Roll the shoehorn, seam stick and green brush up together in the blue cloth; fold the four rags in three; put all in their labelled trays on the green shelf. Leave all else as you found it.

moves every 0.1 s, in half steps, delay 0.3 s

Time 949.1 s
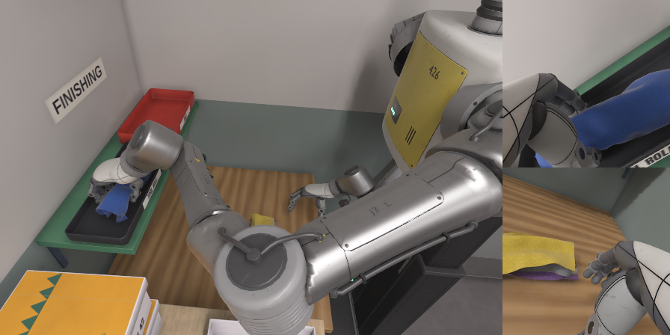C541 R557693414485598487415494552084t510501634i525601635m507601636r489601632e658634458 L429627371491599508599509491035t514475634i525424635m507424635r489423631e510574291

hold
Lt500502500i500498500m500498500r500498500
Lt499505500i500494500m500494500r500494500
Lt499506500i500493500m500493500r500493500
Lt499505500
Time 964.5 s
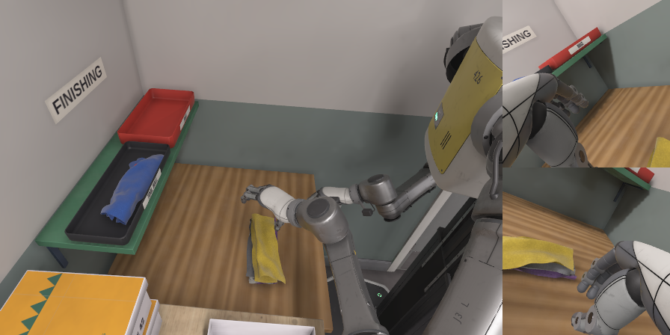C541 R567690411471596494415477547027t515529634i525572635m507572635r489573632e680641443 L518650382477592531570538439099t509507634i525391635m507391635r488391631e560612263

R477504497503492502500 L546562478512490517500e629540508
R477504497503492502500 L543562478512490517500e614530514
R475508496503492502500 L540564481512490514500e580518512
R475510496503492505500 L537560486512490514500e535508510
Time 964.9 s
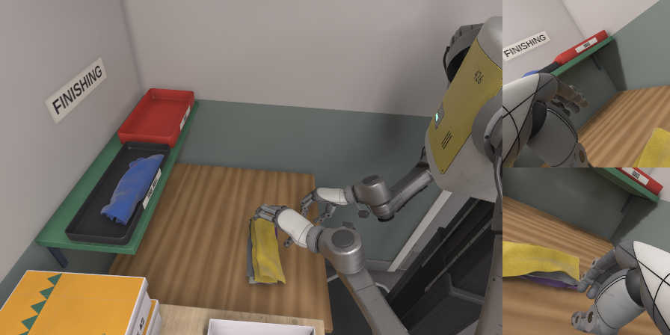C541 R561690409468595495412472539026t515529635i525572635m507572635r489573632e675642446 L527664376463585538568553450099t509507634i525391635m507391635r488391631e586623261

R474512497503492505500 L531554489512492517500e505506509
R474512497503492502500 L526548493513492516500
R474514497503492502500 L522542497511494511500
R475516496503490502500 L520538500507498508500
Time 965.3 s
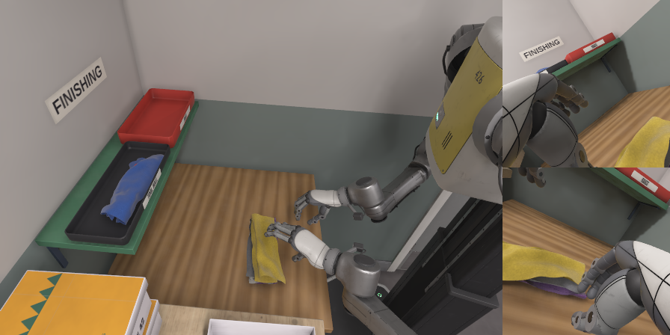C541 R557692408467594495411470534026t515529635i525572635m507572635r489573632e670643448 L534675372452577541566563458099t509507634i525391635m507391635r488391631e603627264

R477518497502492504500 L517534501505498507500
R476518499502492504500 L516534500505498507500
R473518499505492504500 L516532500505498507500
R474520497505490504500 L513530500504498508500
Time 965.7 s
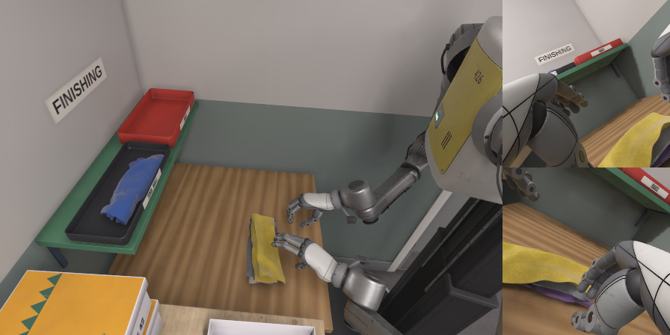C541 R551695408465594496410467528026t515529635i525572635m507572635r489573632e664644449 L539685371442568544560573468099t509507634i525391635m507391635r488391631e602630267

R474520497503490502500 L509526502505496507500
R477520500503492502500 L506522502505496507500
R486512502 L504512501
hold
